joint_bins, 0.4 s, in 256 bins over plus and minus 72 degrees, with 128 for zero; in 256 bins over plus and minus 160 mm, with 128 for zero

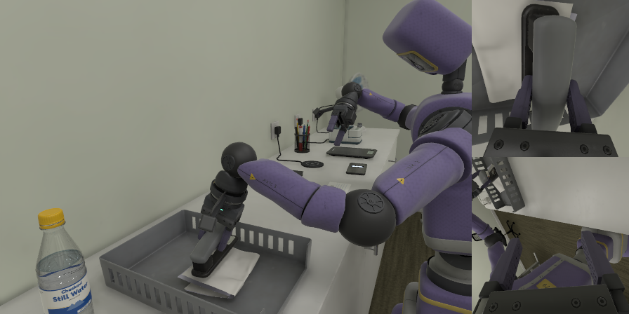R joints 67 73 -38 114 -60 80 52, 337 -161 207, 12 69 -71, -13 -70 -70, 68. L joints 51 58 -24 84 58 -90 -76, 443 363 83, 35 5 -93, 93 13 36, 36. Torso joints 286. Camera 110 810 387, 50 -83 -24, -86 -51 -4

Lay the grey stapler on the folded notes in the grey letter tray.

128 128 128 128 128 128 128 254 121 126 127 124 125 138 127 0 128
